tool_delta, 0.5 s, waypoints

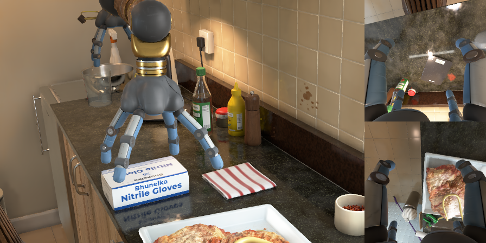R -87 440 984, -6 99 -12, 92 1 -38, 195, tips 0 -109 179, 109 0 179, 0 138 161, -138 0 161. L -257 411 1848, 2 100 -8, -84 6 53, 195, tips 0 110 179, 110 0 179, 0 -110 179, -110 0 179. Camera 674, -2 34 94, 100 6 0

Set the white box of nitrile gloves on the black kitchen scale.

R517521483511447464500t500499500i500500500m500500500r500500500 L498517499
